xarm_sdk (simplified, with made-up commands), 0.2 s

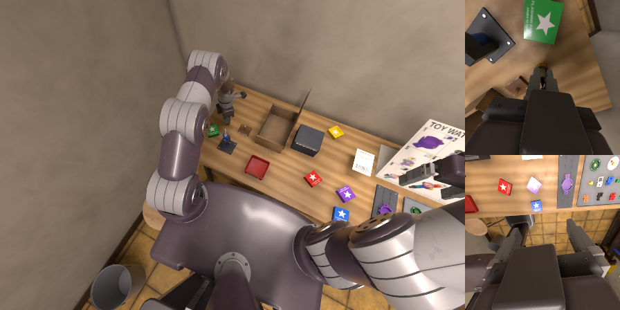R 307 -409 1152, 0 0 -100, 0 -100 0, 94. L 524 248 855, -1 0 -100, 80 60 -1, 14. Base. Head 20 64. Camera 1 21 1634, 40 15 -90, 35 -94 0
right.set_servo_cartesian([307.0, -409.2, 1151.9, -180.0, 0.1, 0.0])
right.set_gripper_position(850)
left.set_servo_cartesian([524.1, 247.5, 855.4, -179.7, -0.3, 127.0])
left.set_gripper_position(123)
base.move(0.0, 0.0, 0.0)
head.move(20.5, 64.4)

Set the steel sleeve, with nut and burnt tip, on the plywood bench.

right.set_servo_cartesian([306.6, -409.3, 1151.9, -179.9, 0.1, 0.0])
left.set_servo_cartesian([523.3, 246.7, 838.2, -180.0, -0.1, 127.0])
left.set_gripper_position(0)
base.move(0.0, -0.1, 0.0)
head.move(20.3, 64.4)
